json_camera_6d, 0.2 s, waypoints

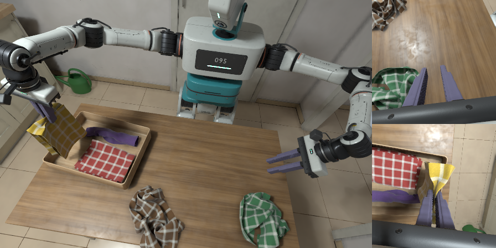R -476 -22 659, -22 54 81, -94 -33 -3, 8. L 319 157 705, -61 39 69, 17 -79 59, 30. Base. Camera 800, 6 -59 -80
{"right": {"position": [-0.476, -0.022, 0.659], "rotation": [-0.250, 0.771, -0.585, -0.944, -0.329, -0.031], "gripper": 0.008}, "left": {"position": [0.319, 0.157, 0.705], "rotation": [-0.774, -0.479, -0.415, 0.168, -0.787, 0.594], "gripper": 0.030}, "base": [0.000, 0.000, 0.000]}

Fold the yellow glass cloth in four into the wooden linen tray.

{"right": {"position": [-0.476, -0.022, 0.659], "rotation": [-0.250, 0.771, -0.585, -0.944, -0.330, -0.032], "gripper": 0.005}, "left": {"position": [0.319, 0.157, 0.705], "rotation": [-0.774, -0.479, -0.415, 0.168, -0.787, 0.594], "gripper": 0.030}, "base": [0.000, 0.000, 0.000]}
